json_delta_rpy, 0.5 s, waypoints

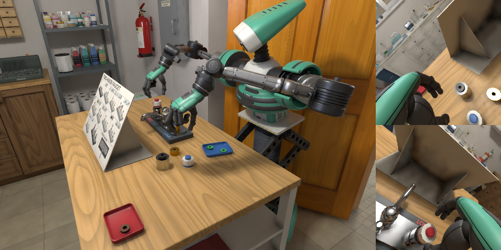R 485 -275 154, 0 0 -100, 100 -4 0, 58, tips 15 10 125, 23 83 125, 6 83 125, -10 40 66, -22 39 60. L 574 160 166, 3 0 -100, -97 22 -3, 40, tips 15 -19 124, 24 -74 125, 7 -74 125, -10 -40 66, -21 -39 59. Base. Camera 904 801 519, -43 -79 -43, -87 49 -3

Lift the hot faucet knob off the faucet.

{"right": {"position": {"x": 0.0, "y": 0.2, "z": 0.0}, "grip": 0.61, "thumb": {"thumb_x": 0.1, "thumb_y": -0.4, "thumb_z": 0.0}, "index": {"index_x": 0.2, "index_y": -0.7, "index_z": 0.1}, "middle": {"middle_x": 0.0, "middle_y": 0.2, "middle_z": 0.0}, "ring": {"ring_x": -0.1, "ring_y": 0.1, "ring_z": -0.7}, "little": {"little_x": 0.2, "little_y": 0.1, "little_z": 0.0}}, "left": {"position": {"x": -18.1, "y": -11.7, "z": 5.9}, "rotation": {"roll": 0.1, "pitch": 1.8, "yaw": -2.0}, "thumb": {"thumb_x": 0.1, "thumb_y": 0.1, "thumb_z": 0.0}, "index": {"index_x": 0.0, "index_y": -0.6, "index_z": 0.0}, "middle": {"middle_x": 0.0, "middle_y": -0.1, "middle_z": 0.0}, "ring": {"ring_x": 0.0, "ring_y": 0.0, "ring_z": -0.2}, "little": {"little_x": 0.2, "little_y": 0.6, "little_z": -0.3}}, "base": {"forward": -0.2, "left": 0.0, "turn_left": 0.0}}
